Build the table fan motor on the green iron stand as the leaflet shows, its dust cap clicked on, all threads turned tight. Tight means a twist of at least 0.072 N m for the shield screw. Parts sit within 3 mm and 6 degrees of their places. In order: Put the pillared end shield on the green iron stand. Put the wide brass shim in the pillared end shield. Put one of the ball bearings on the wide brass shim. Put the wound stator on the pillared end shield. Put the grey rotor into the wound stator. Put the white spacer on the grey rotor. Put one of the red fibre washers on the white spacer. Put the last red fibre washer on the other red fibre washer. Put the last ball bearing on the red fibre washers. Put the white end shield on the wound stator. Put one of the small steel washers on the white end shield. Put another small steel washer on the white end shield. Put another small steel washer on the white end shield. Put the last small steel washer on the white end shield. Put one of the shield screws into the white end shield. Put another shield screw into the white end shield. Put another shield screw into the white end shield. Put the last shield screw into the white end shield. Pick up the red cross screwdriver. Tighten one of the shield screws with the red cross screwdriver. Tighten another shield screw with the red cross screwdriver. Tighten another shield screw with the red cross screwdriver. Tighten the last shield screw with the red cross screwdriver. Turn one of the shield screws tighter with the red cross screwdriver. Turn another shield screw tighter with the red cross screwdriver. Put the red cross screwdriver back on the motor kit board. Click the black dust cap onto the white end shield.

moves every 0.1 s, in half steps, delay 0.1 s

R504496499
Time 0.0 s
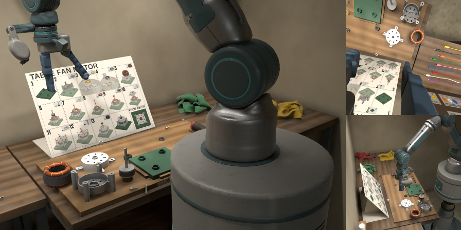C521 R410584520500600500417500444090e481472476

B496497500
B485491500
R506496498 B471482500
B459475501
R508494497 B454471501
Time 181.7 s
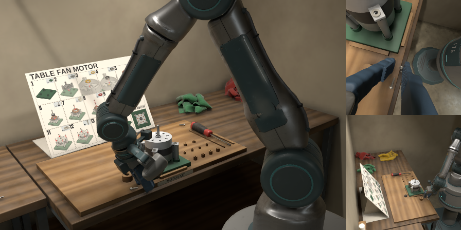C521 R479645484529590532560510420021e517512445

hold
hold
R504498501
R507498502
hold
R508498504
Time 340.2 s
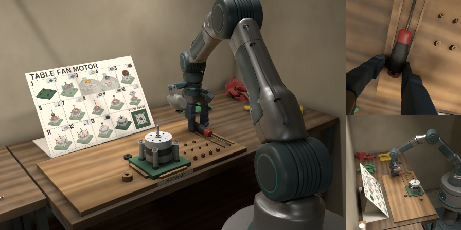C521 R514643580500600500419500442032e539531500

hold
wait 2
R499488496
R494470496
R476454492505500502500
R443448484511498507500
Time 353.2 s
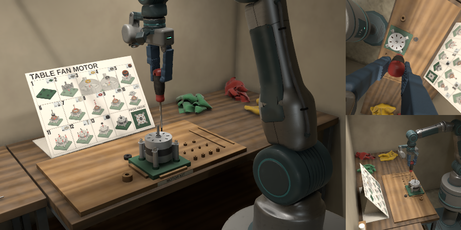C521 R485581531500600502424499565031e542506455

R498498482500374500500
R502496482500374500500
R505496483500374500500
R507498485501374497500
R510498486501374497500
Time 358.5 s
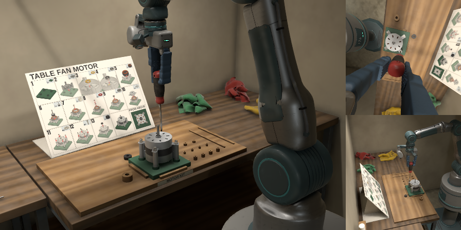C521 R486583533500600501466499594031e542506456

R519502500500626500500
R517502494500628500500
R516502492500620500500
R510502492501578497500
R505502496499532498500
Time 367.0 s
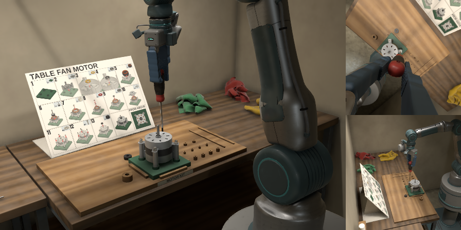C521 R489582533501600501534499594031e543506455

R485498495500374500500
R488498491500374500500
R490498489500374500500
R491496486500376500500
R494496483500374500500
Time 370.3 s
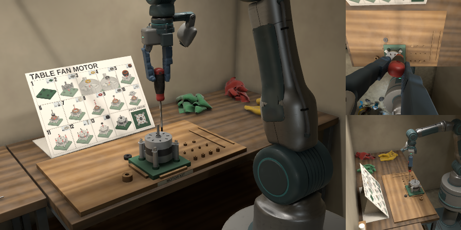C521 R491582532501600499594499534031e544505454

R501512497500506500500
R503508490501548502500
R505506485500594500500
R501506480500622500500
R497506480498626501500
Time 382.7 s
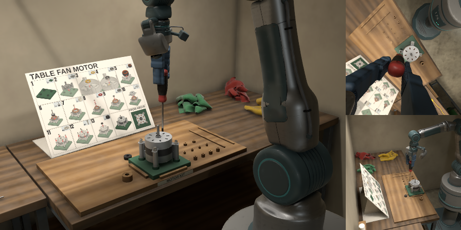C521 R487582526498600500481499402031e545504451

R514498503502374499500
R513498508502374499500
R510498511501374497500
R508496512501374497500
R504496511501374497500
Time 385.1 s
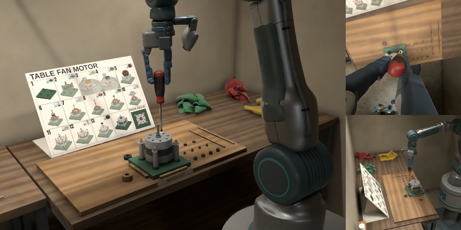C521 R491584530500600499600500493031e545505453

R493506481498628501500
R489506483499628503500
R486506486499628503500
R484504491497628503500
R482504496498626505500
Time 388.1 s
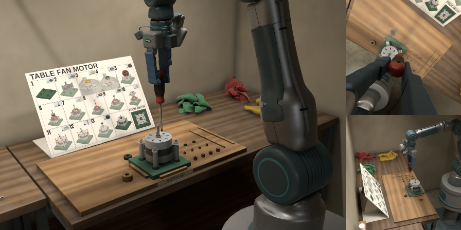C521 R490583533502600501552499585031e543506455

R485486501500386500500
R485494499500382500500
R482498498500380500500
R480496497502380499500
R476496494502380499500
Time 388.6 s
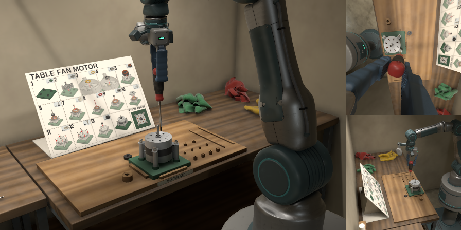C521 R485581533501600502454498589031e542506456

R476496492500382500500
R474498488500382500500
R476498485500380500500
R477498483500380500500
R478496480500380500500
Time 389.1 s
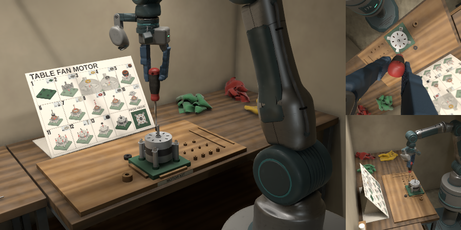C521 R479581531499600502401498515031e540506456

R481496477499380498500
R484496474501380497500
R487498475502380499500
R491498474500380500500
R495498474500380500500
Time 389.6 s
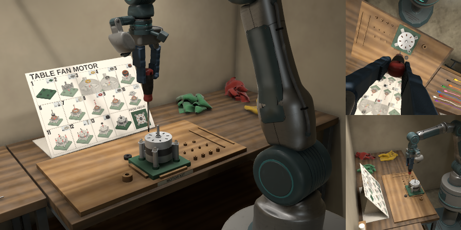C521 R474581525498600501437499422031e539506454

R498496475499380498500
R500496477501380497500
R503498480501380497500
R507498483502380499500
R509498488500380500500
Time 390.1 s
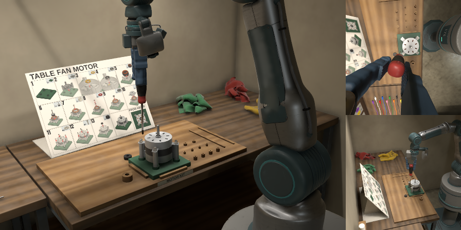C521 R474581519499600499546500411031e540505452

R508496493500382500500
R508498497502382499500
R506498500502380499500
R503496503502380499500
R501498508502380499500
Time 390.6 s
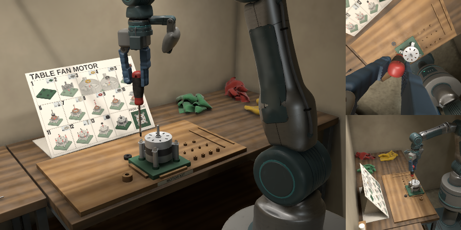C521 R475581519500600499600500495031e541505451

R498500511502388499500
R498500507502426499500
R501498502
R503498497500494500500
hold
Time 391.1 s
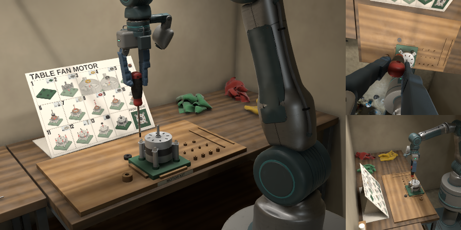C521 R475582521501600500588499547031e540506452

R502498499
hold
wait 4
R502500499
R502504499
R501508497
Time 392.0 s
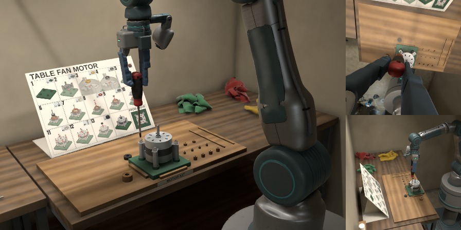C521 R475582521501600500588499547031e540506452

R503510497500508500500
R504508492501548502500
R506510487499594503500
R502510482498620501500
R500508481498626501500
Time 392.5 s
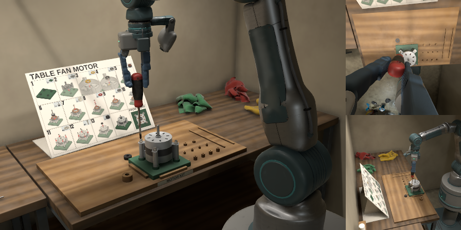C521 R475583519500600500600500507031e541505451

R495508481498626501500
R493508481496628501500
R490508484496628501500
R487508488496628501500
R484508491494626502500
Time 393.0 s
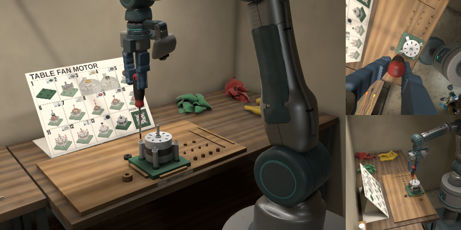C521 R473583515499600501551501414031e542505449

R483508495494626502500
R485508499495626504500
R485508501497628503500
R487508505497628503500
R488508508497628503500
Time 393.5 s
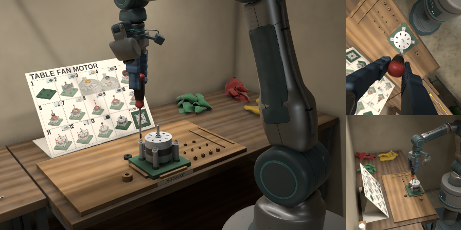C521 R469583516499600502447501415031e539506451

R494508513498626505500
R497508514498626505500
R501508515498628505500
R503508514499628503500
R507508514499628503500
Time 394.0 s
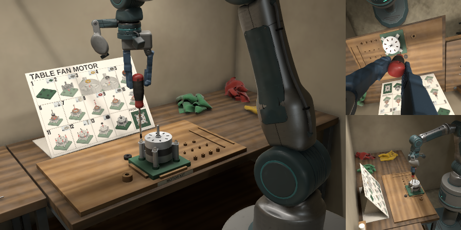C521 R468583519499600502400499498031e537506453

R511508513499628503500
R514508510499628503500
R517508507501626502500
R518510502500626500500
R519510500498628501500
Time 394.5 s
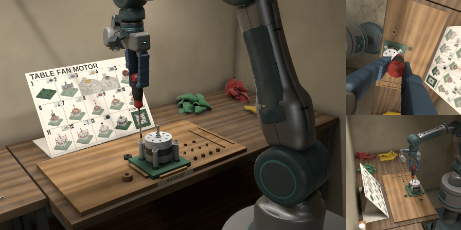C521 R470583522500600502453498588031e537507454

R519510495498628501500
R519510493498620501500
R512510492497578499500
hold
R503508497499506498500
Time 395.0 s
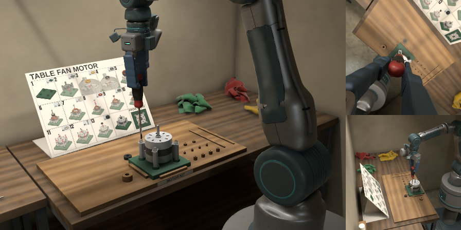C521 R474583522500600501547499588031e539506453

hold
R503508497
hold
R503504497
R503496497
R499490498499474498500
R493488498499428498500
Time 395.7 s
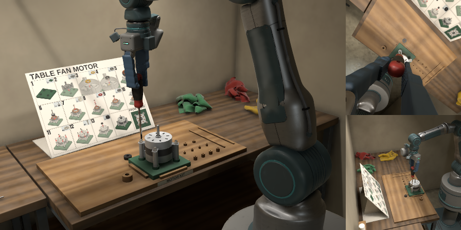C521 R474583522501600501549499587031e539506453

R489492500499390498500
R487496498500376500500
R485496495500374500500
R487496492502374499500
R490496489502376499500
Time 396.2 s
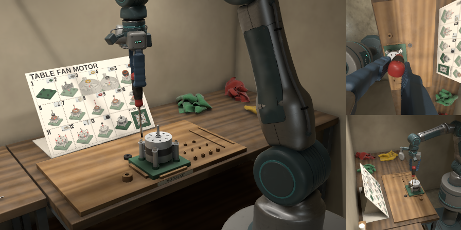C521 R471582522501600501466499594031e537507454

R493498487500376500500
R496498484500374500500
R498498484500374500500
R500496483500374500500
R503496484499374498500
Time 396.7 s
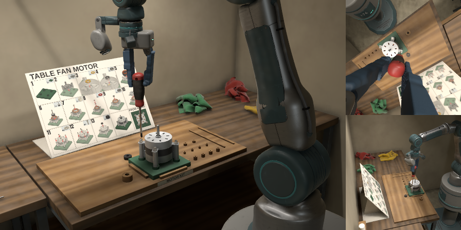C521 R469582519499600502401498513031e538506452

R507498485499374498500
R512498487499374498500
R515498488500374500500
R516496492502374499500
R515498495502374499500
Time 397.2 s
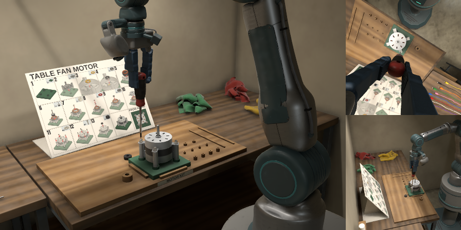C521 R470582515498600500453499412031e541505450

R516498498501374497500
R516498503501374497500
R517496505501374497500
R515496507502374499500
R512496510502374499500
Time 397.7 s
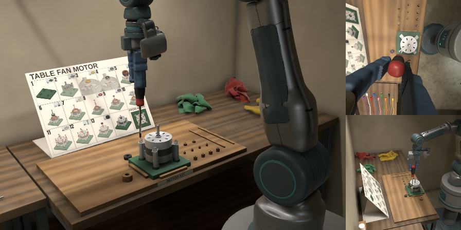C521 R474582516499600499548499412031e542505450

R509498514502374499500
R505498513501374497500
R503498514501374497500
R498498513502374499500
R497496510500400500500
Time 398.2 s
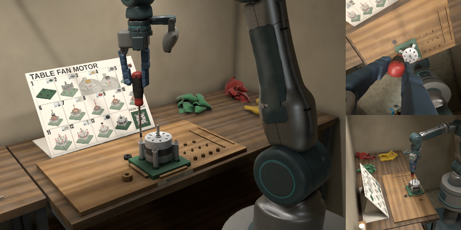C521 R475582519501600499600499503031e540505452

R499496504501448502500
R502498499501484502500
R504498499
hold
hold
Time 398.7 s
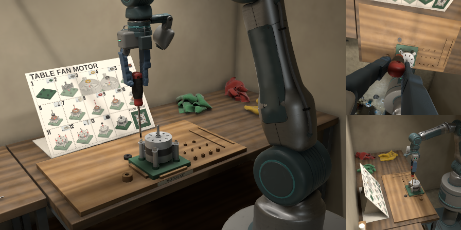C521 R475582520501600500588499547031e540506452

hold
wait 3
R503500501
R503504503
R503510501
R502512499500508500500
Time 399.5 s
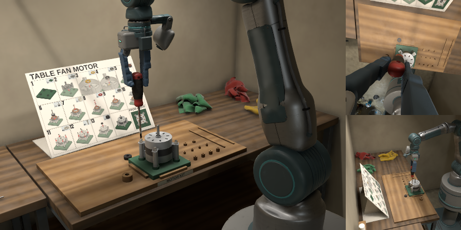C521 R475583521501600500588500547031e540506453

R504510492500548500500
R505510485498594501500
R504510482498620501500
R501510478498626501500
R496510478496626501500
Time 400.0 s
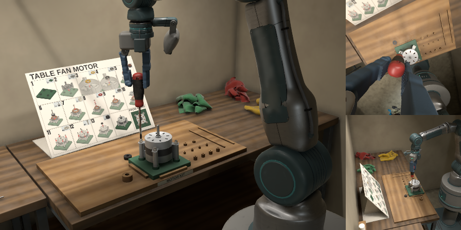C521 R476583518499600500597501475031e541505451

R493510479496628501500
R488510483496628501500
R485508486494626502500
R484508491494626502500
R483508493495626504500
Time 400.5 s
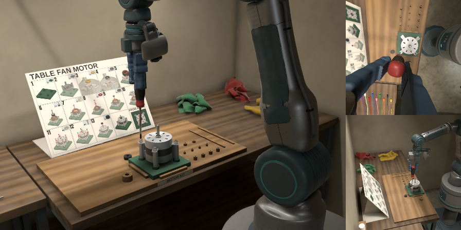C521 R473583516499600501532501405031e541505449

R484508497497628503500
R484508502497628503500
R486508507497628503500
R489508510497626503500
R494508513499626504500
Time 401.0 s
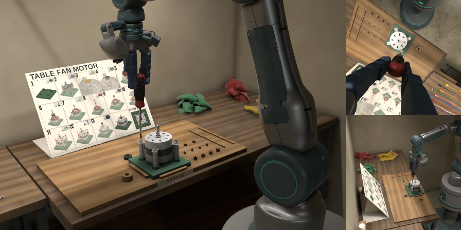C521 R469583516499600502429501429031e539506451

R497508514499628504500
R501508515499628504500
R504510516499628503500
R507510514499626503500
R511510513501626502500
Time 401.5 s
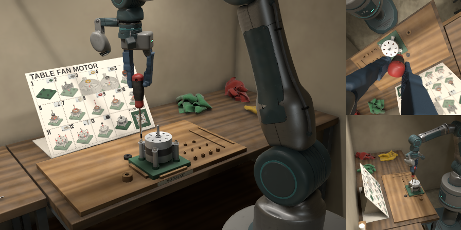C521 R468583520499600502405499531031e537507453

R514510510501628502500
R517510507501628502500
R518510504500628500500
R519510500500626500500
R519510495499628498500
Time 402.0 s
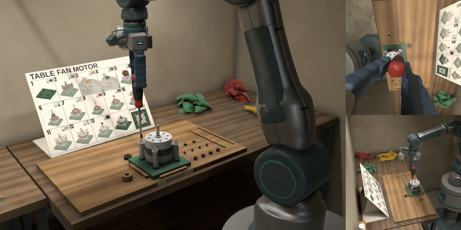C521 R472583523500600501484499599031e537507454

R518510491499620498500
R513510493499578498500
R507510495499532498500
hold
hold
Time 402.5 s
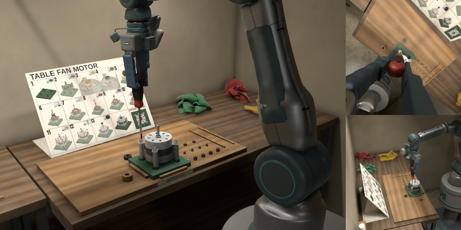C521 R474583522500600501550499587031e539506453

R503500497
R503494497499492498500
R497490497499452498500
R490490497499406498500
R484492497502380499500
R483496495502376499500
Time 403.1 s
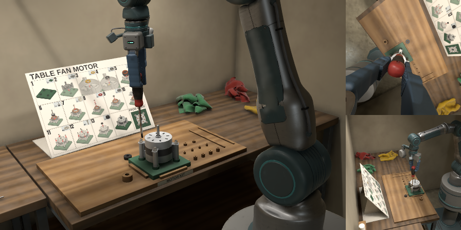C521 R473582522501600501509499600031e538506454

R487496492500374500500
R490498489500374500500
R493496486500374500500
R494496483500376500500
R498496484500374500500
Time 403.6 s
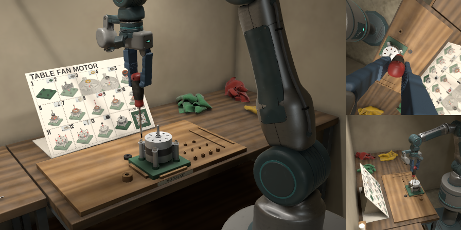C521 R469582519499600502410498544031e538506452

R501498485500374500500
R505498483500374500500
R507498483501374497500
R510498486501374497500
R513496489501374497500
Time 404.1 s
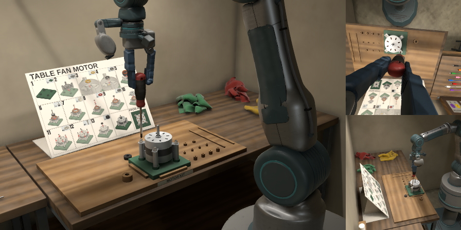C521 R469582516498600502414499449031e540505450

R516498492499374498500
R518498496500374500500
R516498498500374500500
R518496502502374499500
R517498505501374497500
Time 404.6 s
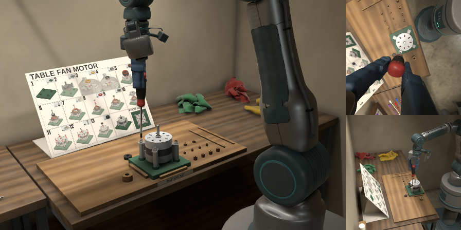C521 R473582515498600499506499400031e542505449

R515498507501374497500
R510498511501374497500
R509496514502374499500
R505496515502374499500
R503498514502374499500
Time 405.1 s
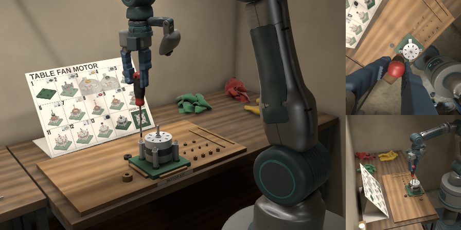C521 R475582518500600498592499460031e541505450

R498498513502374499500
R496498512502382499500
R496496508502424499500
R499496503501468502500
hold
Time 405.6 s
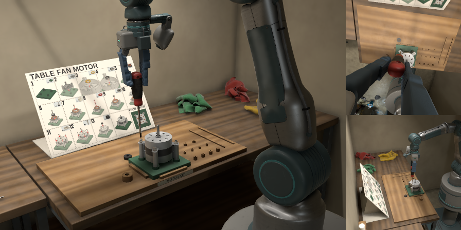C521 R474582521502600500589499546031e539506453

hold
R502498499500500500500
hold
hold
hold
hold
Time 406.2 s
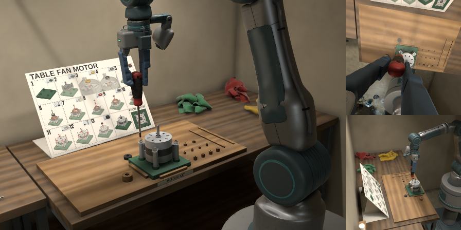C521 R475582521501600500588499547031e540506453

hold
R501502497
R501506497
R501510497
R501510497500508500500
R503510490500548500500
R505510485498594501500
